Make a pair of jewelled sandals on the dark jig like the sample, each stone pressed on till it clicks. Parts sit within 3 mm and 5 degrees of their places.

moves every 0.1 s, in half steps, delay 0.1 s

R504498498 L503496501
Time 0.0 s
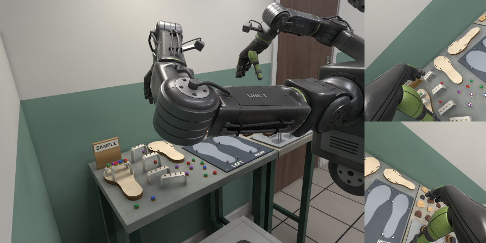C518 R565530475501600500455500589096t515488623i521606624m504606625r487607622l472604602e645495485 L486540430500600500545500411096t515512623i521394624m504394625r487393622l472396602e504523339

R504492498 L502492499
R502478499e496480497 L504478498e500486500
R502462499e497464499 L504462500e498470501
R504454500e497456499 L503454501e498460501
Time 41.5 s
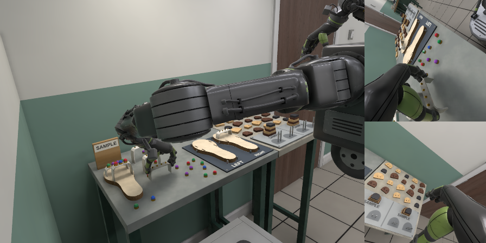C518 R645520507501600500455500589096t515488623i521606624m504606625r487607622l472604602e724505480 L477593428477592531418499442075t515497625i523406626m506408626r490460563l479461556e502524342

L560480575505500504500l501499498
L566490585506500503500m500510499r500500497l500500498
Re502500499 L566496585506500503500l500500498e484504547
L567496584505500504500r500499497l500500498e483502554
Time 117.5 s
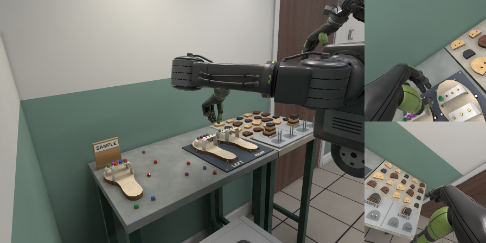C518 R645520508501600500455500589096t515488623i521606624m504606625r487607622l472604602e724505480 L533579497507600505556500417016t515469625i524438625m506438625r490460566l479461560e503516406

L450508402498512501500e464504397
L449512400498512501500e471508389
L450510402498512501500e478508382
L452510401498512501500
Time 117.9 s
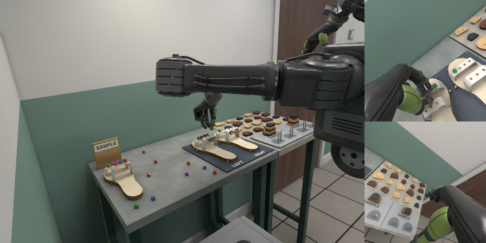C518 R645520507501600500455500589096t515488623i521606624m504606625r487607622l472604602e724505480 L522581475505600503548500412016t515469625i524438625m506438625r490460566l479461560e496517381

L452510401498512501500
L450510402498514501500
L450512402498514501500
L453512403498512501500
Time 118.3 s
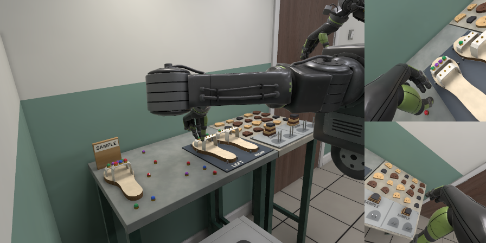C518 R645520507501600500455500589096t515488623i521606624m504606625r487607622l472604602e724505480 L511583453505600502539500408016t515469625i524438625m506438625r490460566l479461560e498522354

L455522406498512501500
L457534414499510503500
L468548435498508501500
L481554460498506501500
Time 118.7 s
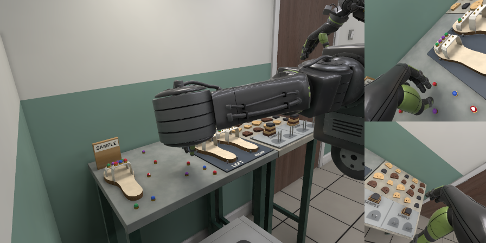C518 R645520507501600500455500589096t515488623i521606624m504606625r487607622l472604602e724505480 L501590433503600501532500405016t515469625i524438625m506438625r490460566l479461560e505526335

L492546484
L498530496
L502514499
hold
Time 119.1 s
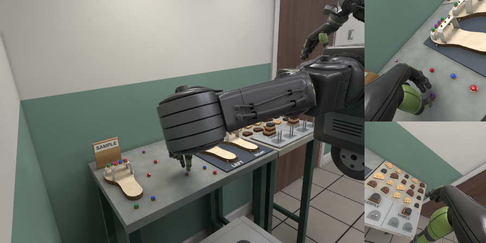C518 R645520507501600500455500589096t515488623i521606624m504606625r487607622l472604602e724505480 L499599430503600500530499405016t515469625i524438625m506438625r490460566l479461560e506526334

hold
hold
hold
L499496503
L500496504
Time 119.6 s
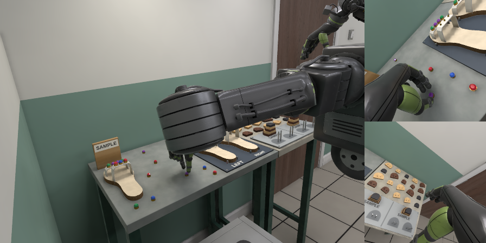C518 R645520507501600500455500589096t515488623i521606624m504606625r487607622l472604602e724505480 L499599430503600500530499405016t515469625i524438625m506438625r490460566l479461560e505526334

hold
hold
hold
L499510498
L496522497
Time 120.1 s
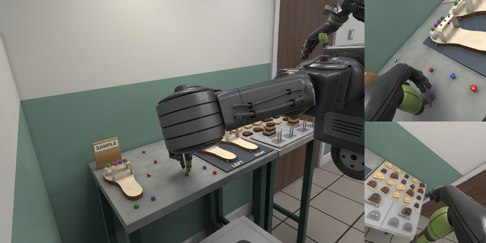C518 R645520507501600500455500589096t515488623i521606624m504606625r487607622l472604602e724505480 L499599430503600500530499405016t515469625i524438625m506438625r490460566l479461560e505526335

L496526497
L499524498t500494500i500504500m501505500
L499516498
L502506499t500494500i500505500m500505500
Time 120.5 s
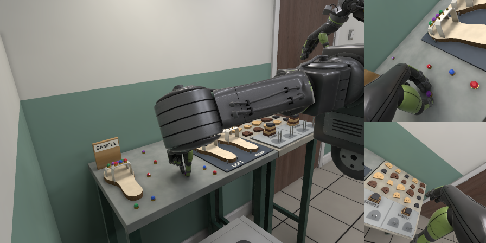C518 R645520507501600500455500589096t515488623i521606624m504606625r487607622l472604602e724505480 L498604430503600500530499405012t515467625i524440625m506441625r490460566l479461560e504526337

Lt500493499i500505500m500505500
Lt500497499i500505500m500501500
Li500505500
L499506498497500499500t501494498i499501499m500502499
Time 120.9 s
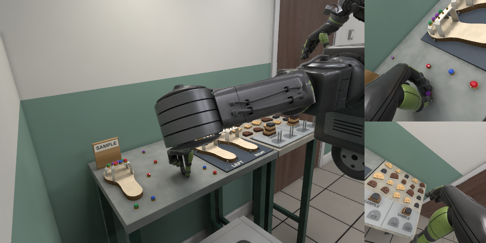C518 R645520507501600500455500589096t515488623i521606624m504606625r487607622l472604602e724505480 L498604430503600500530500405007t514466625i524444626m507444625r490460566l479461560e504526337

Lt501491498i499501499m500503499r500500497l500500498
L501504497
L501494497500500500500r500500497l500500497
L502482499r500500497
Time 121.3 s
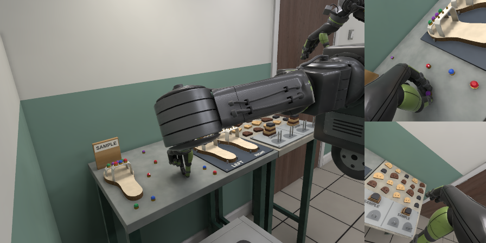C518 R645520507501600500455500589096t515488623i521606624m504606625r487607622l472604602e724505480 L498604430503600499530499405006t515465625i524444626m507444625r490460564l479461558e504526337

L503456505i499503499l501500498
L508436511m499504498r500499498l501499498
L521428532
L533430553
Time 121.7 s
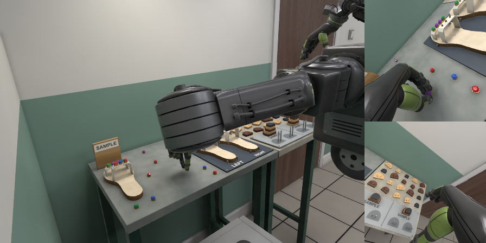C518 R645520507501600500455500589096t515488623i521606624m504606625r487607622l472604602e724505480 L499594432503600500530499405006t515464625i524443626m506444626r490460561l479460555e504526336

L546448573r500499498l500500499e468482571
L552470586e465476596
Re502498499 L555480591e469472607
L555484591
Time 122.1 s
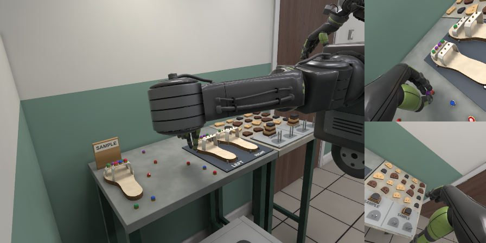C518 R645520507501600500455500589096t515488623i521606624m504606625r487607622l472604602e724505480 L510584449504600500530499405005t515464625i524443626m506444625r490459560l479460554e497521356

L554482589
L558484587
L556484588
L556482588e513480611
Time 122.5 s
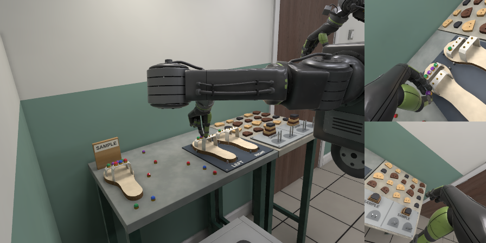C518 R645520507501600500455500589096t515488623i521606624m504606625r487607622l472604602e724505480 L522581469504600499530498405005t515464625i524443626m506444625r490459559l479460554e496517380

L556482588t499494498i499504499m500503499e523476608
L555484586501500502500e530484604
L555494586
L550506582
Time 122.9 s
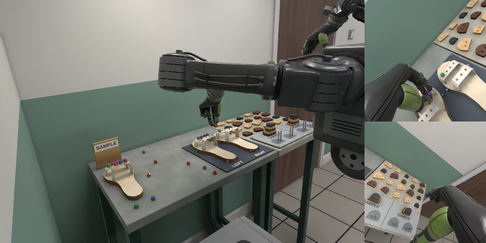C518 R645520508501600500455500589096t515488623i521606624m504606625r487607622l472604602e724505480 L534578490503600499530498405006t514464625i524444626m506444626r490459559l479460554e502514404

L536530560
L523546535
L510542515
L503526501
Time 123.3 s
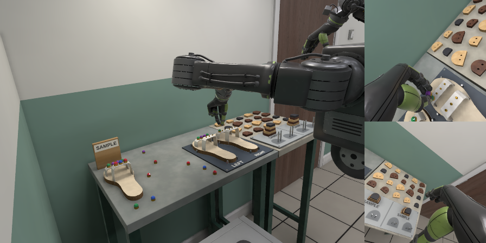C518 R645520508501600500455500589096t515488623i521606624m504606625r487607622l472604602e724505480 L541586502503600499530498405006t513464625i524444626m506443626r490459559l479460554e508519415

L498512496
hold
hold
hold
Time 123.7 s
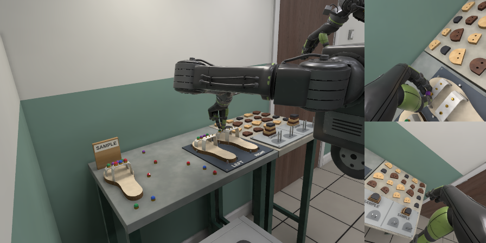C518 R645520508501600500455500589096t515488623i521606624m504606625r487607622l472604602e724505480 L541588502503600500530499405006t513464625i524444626m506443626r490459559l479460554e508520415

hold
hold
L499498494
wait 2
Lt502494499
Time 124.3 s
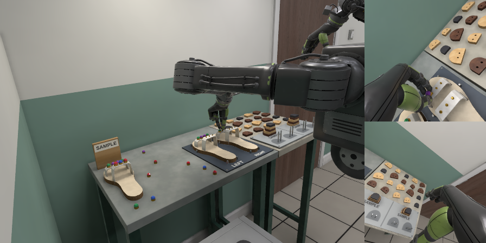C518 R645520508501600500455500589096t515488623i521606624m504606625r487607622l472604602e724505480 L541588501503600500530499405006t513464625i524444626m506443626r490459559l479460554e507520415

hold
hold
L501504502
L505510504
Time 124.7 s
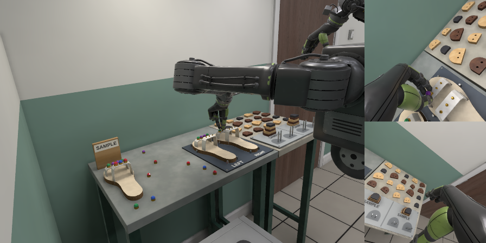C518 R645520508501600500455500589096t515488623i521606624m504606625r487607622l472604602e724505480 L541588502503600500530499405006t514465625i524444626m506444625r490459559l479460554e507520415

L504512503
L502510499500502500500e502502504
Le501498502
Lt500493498
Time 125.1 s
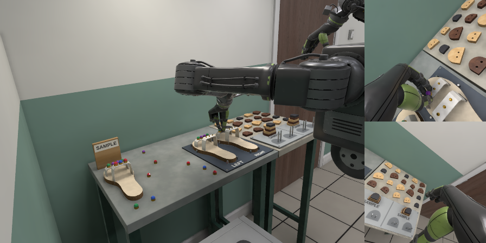C518 R645520508501600500455500589096t515488623i521606624m504606625r487607622l472604602e724505480 L542591502503600500529499404006t514465625i524444626m506444625r490459559l479460554e508521416

hold
hold
Lt500495499i500502499m500502499
L499498498t500498500i500501500m500501500
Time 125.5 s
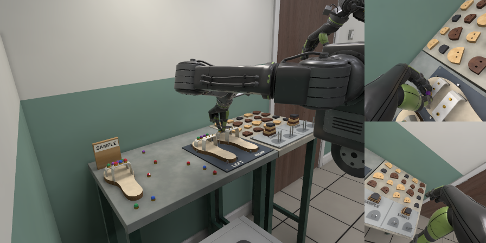C518 R645520508501600500455500589096t515488623i521606624m504606625r487607622l472604602e724505480 L542591502503600500529499404005t514464625i524444626m506444625r490459559l479460554e508521416

Lt500501500i500499500m500499500
L499496498t500503500i500497500m500497500
L499494498t500505500i500495500m500495500
L499490498t501505499i500493500m500493500r500500502l500500502
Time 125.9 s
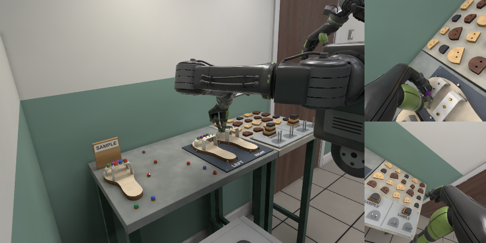C518 R645520508501600500455500589096t515488623i521606624m504606625r487607622l472604602e724505480 L542591502503600499529499404010t514467625i524442626m506442626r490459559l479460554e508521416

L498482501501500497500t501502499i500496500m500496500l500501504
L497476506503500496500m500499500
L492482515503500494500t500499500r500500502l501501503
L490494519503500494500r500500502
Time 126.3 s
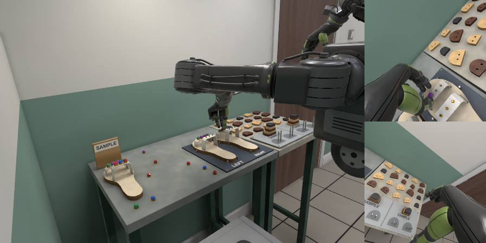C518 R645520508501600500455500589096t515488623i521606624m504606625r487607622l472604602e724505480 L541587504505600501529499404017t515470624i524437626m506437626r490459561l478461558e508520415

L495502512502500495500r500500502
L499504503r500500502l500500501
L499510498r500500502
L501516497
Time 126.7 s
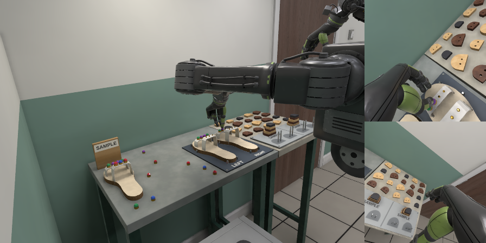C518 R645520508501600500455500589096t515488623i521606624m504606625r487607622l472604602e724505480 L540588506508600501529499404017t515469625i524437626m506438626r490459564l479461559e508521416

L500520496r500501501
L500522496t501499500r500501501
L498522496
hold
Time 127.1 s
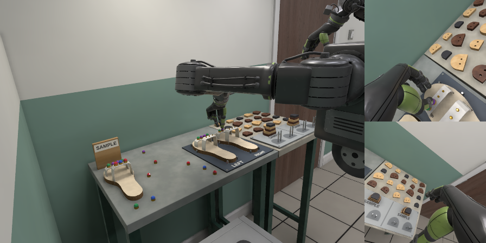C518 R646520507500600500455500589096t515488623i521606624m504606625r487607622l472604602e724505480 L541588506508600502529500404016t514469624i524437626m506438626r490460566l479461560e508521416

hold
L498518496
Re500502500 L498500496t502499500e500492500
L498484496
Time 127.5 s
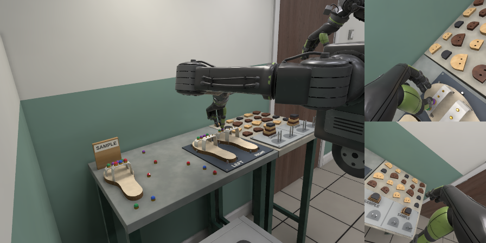C518 R645520507500600500455500589096t515488623i521606624m504606625r487607622l472604602e724505480 L540588506508600501529498404016t515468624i524437626m506438626r490460566l479461560e508521416

L499480498t501500500
hold
Lt499500500
hold
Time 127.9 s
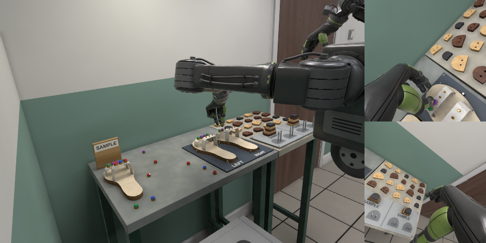C518 R645520508501600500455500589096t515488623i521606624m504606625r487607622l472604602e724505480 L540586506508600501529499404016t516468624i524437626m506438626r490460566l479461560e508519416

L499496498
L499488498
L494480497
L475480491500496500500
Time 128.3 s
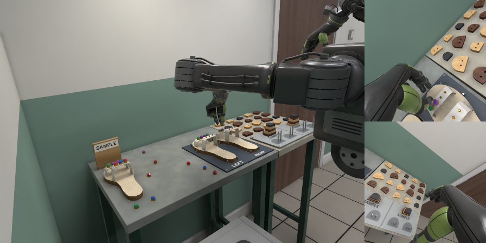C518 R645520508501600500455500589096t515488623i521606624m504606625r487607622l472604602e724505480 L540584506508600502529499404016t515468624i524437626m506438626r490460566l479461560e508518415

L451484485500494500500
L428496479500492500500
L412508474499490503500e480500463
L404514472498488501500e480500458
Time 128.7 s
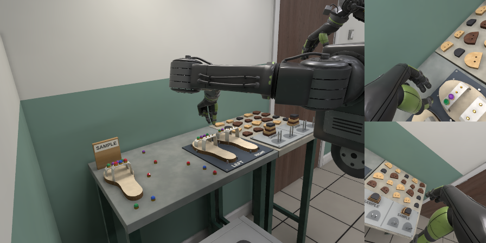C518 R645520508501600500455500589096t515488623i521606624m504606625r487607622l472604602e724505480 L525583502507600501535499406016t515468624i524437626m506438626r490460566l479461560e504518408

L402514473500490500500
L401516471499490503500
L402514473499488503500
L403512475498488501500
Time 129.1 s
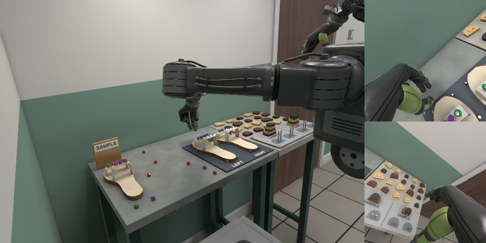C518 R645520507501600500455500589096t515488623i521606624m504606625r487607622l472604602e724505480 L503587496506600501543499410016t515468624i524437626m506438626r490460566l479461560e500520399

L402514473498490501500e493506479
L402514473499490503500e494506480
L403512475501488502500e496510488
L402514473499488503500e498512492
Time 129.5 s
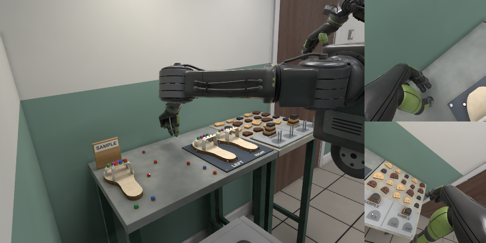C518 R645520507501600500455500589096t515488623i521606624m504606625r487607622l472604602e724505480 L481590490506600501550498414016t515468624i524437626m506438626r490460566l479461560e499522395

L402514473499488503500e500516500
L405514474499488503500e502520504
L408512476501490502500e504522512
L423516479499492503500e507524517
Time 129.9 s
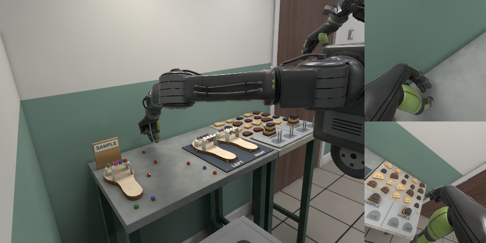C518 R645520507501600500455500589096t515488623i521606624m504606625r487607622l472604602e724505480 L459594485504600501557498418016t515468624i524437626m506438626r490460566l479461560e499526396

L441518483499494503500e509520520
L468520490501496502500
L487516498
L498510496
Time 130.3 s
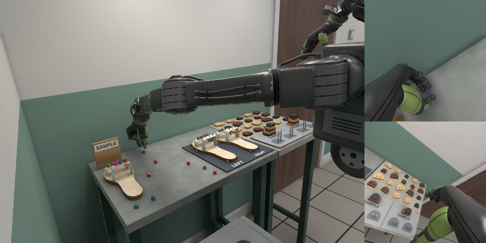C518 R645520507501600500455500589096t515488623i521606624m504606625r487607622l472604602e724505480 L451599482504600501560498420016t515468624i524437626m506438626r490460566l479461560e500530399

hold
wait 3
L502498499
L503498501
hold
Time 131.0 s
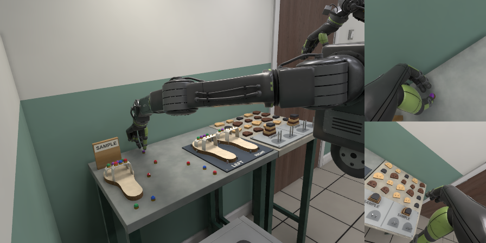C518 R645520507501600500455500589096t515488623i521606624m504606625r487607622l472604602e724505480 L451599482503600501560499420016t515468624i524437626m506438626r490460566l479461560e500531399

hold
hold
L502506495
L502516492498498501500
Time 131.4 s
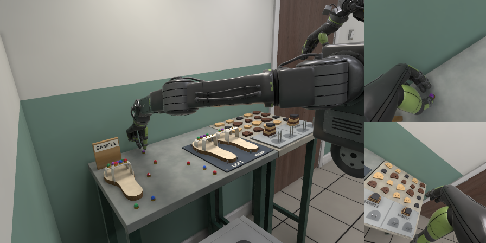C518 R645520507501600500455500589096t515488623i521606624m504606625r487607622l472604602e724505480 L451600482503600501560499420016t515468624i524437626m506438626r490460566l479461560e500531399

L502522495
L502520499t500495500i500506500m500506500
L502512499
L501504497t500495500i500507500m500506500
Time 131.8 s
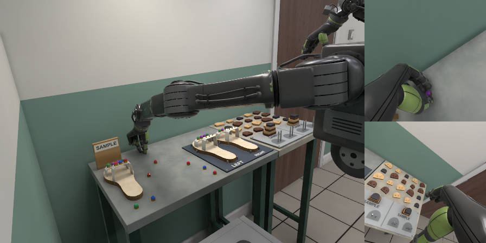C518 R645520507501600500455500589096t515488623i521606624m504606625r487607622l472604602e724505480 L451604482503600500561499421009t515465624i524441626m506442626r490460566l479461560e501533400

Lt500495500i500507500m500506500
Lt500499499i500503499m500501499
Lt501494498i499503498m500503498r500500499l500500499
Lm500502498r500500497l500500497
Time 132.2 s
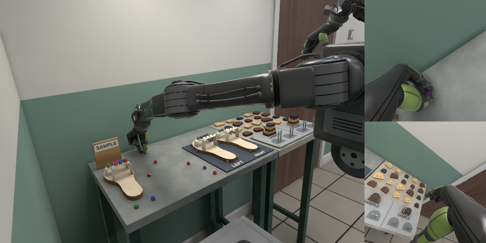C518 R645520507501600500455500589096t515488623i521606624m504606625r487607622l472604602e724505480 L451604482503600500561499421006t515465625i524444626m506443625r490460566l479461559e501533400

Lt501492498i499503499m500503499l501500497
L503500496r500500497
L503492496t500494498r500499497l501499498
L508482498
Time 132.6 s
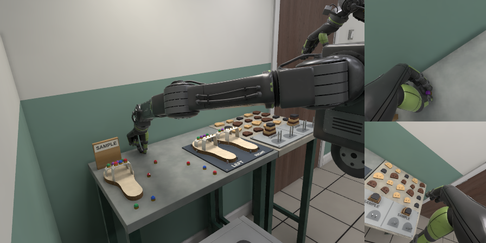C518 R645520507501600500455500589096t515488623i521606624m504606625r487607622l472604602e724505480 L451604482503600500561498421005t515464624i524443626m506443626r490460562l479461556e501533399

L527470504500504500500
L553464510500506500500i499504499r499499499l500500499
L578466515500508500500e492464481
L599472520500510500500
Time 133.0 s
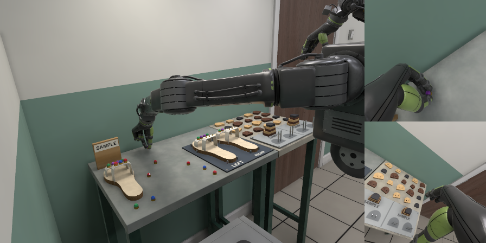C518 R645520507501600500455500589096t515488623i521606624m504606625r487607622l472604602e725505480 L461597484503600500557498418006t515464624i524444626m506443626r490459560l479460555e499527395

L604476522500510500500
L605478523500512500500
Re498502501 L605476523499512498500e503482510
L607476523499512498500e506480520
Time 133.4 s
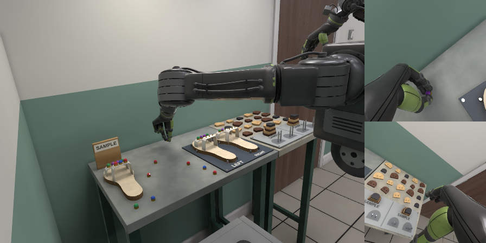C518 R645520507501600500455500589096t515488623i521606624m504606625r487607622l472604602e725505480 L485593490503600500550498414005t515464624i524444626m506443625r490459560l479460555e499522395

L606476521500510500500e507484521
L604474522500510500500e510484527
L605474523502512499500
L605476523499512498500
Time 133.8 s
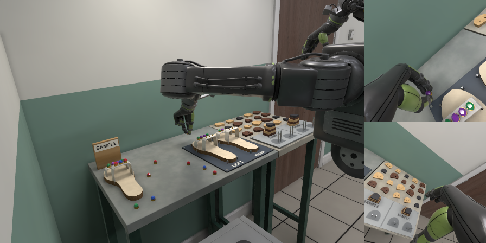C518 R645520508501600500455500589096t515488623i521606624m504606625r487607622l472604602e724505480 L508588495503600500543499410005t515464624i524444626m506443625r490459560l479460555e500519400

L605476523499512498500
L605476523500512500500e522484545
L604478522500512500500e527482551
L602482521500510500500t502494499r500500499
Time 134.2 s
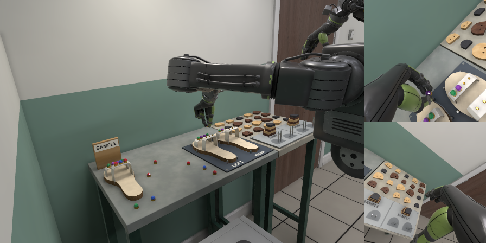C518 R645520508501600500455500589096t515488623i521606624m504606625r487607622l472604602e724505480 L531583501503600499535498406005t515464624i524444626m506443625r490459560l479460555e505516411

L584500517500508500500
L561518513500506500500
L532526506501504497500
L512522501
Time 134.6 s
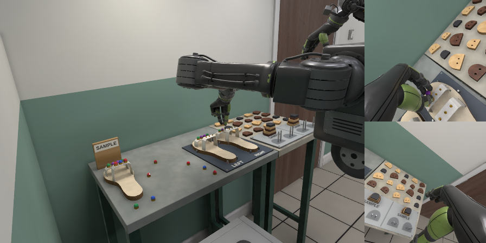C518 R645520508501600500455500589096t515488623i521606624m504606625r487607622l472604602e724505480 L545586504503600499530498405006t516464625i524444626m506443625r490459560l479460554e510518418

L501512497
hold
hold
hold
hold
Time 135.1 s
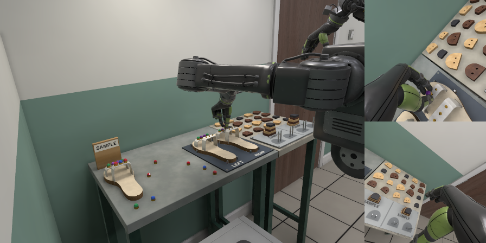C518 R645520508501600500455500589096t515488623i521606624m504606625r487607622l472604602e724505480 L546587504504600499530498405006t516464625i524444626m506444625r490459560l479460554e510519419

hold
L495498496
Lt500494498
hold
hold
